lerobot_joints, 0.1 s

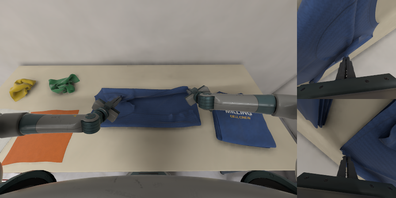R joints 61 52 -100 115 4 -62 59, 646 -274 841, 76 0 -65, -37 82 -43, 5. L joints 49 53 -97 130 -18 -65 65, 554 183 874, 83 -23 -51, 45 82 36, 3. Torso joints 778. Base. Head 0 55. Camera 127 0 1492, 57 0 -82, 0 -100 0
{"right_j1.pos": 60.7, "right_j2.pos": 52.0, "right_j3.pos": -99.9, "right_j4.pos": 115.1, "right_j5.pos": 3.9, "right_j6.pos": -62.3, "right_j7.pos": 59.4, "right_grip.pos": 4, "left_j1.pos": 48.5, "left_j2.pos": 53.0, "left_j3.pos": -96.8, "left_j4.pos": 130.1, "left_j5.pos": -17.8, "left_j6.pos": -65.2, "left_j7.pos": 65.5, "left_grip.pos": 2, "t1.pos": 777.5, "forward.pos": 0.0, "left.pos": 0.0, "turn_left.pos": 0.0, "pan.pos": 0.0, "tilt.pos": 55.0}

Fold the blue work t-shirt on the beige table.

{"right_j1.pos": 58.5, "right_j2.pos": 52.1, "right_j3.pos": -99.7, "right_j4.pos": 115.4, "right_j5.pos": -1.1, "right_j6.pos": -62.9, "right_j7.pos": 61.6, "right_grip.pos": 5, "left_j1.pos": 44.8, "left_j2.pos": 52.4, "left_j3.pos": -97.6, "left_j4.pos": 129.0, "left_j5.pos": -24.1, "left_j6.pos": -65.8, "left_j7.pos": 67.3, "left_grip.pos": 0, "t1.pos": 777.0, "forward.pos": 0.1, "left.pos": 0.0, "turn_left.pos": 0.0, "pan.pos": 0.0, "tilt.pos": 55.0}
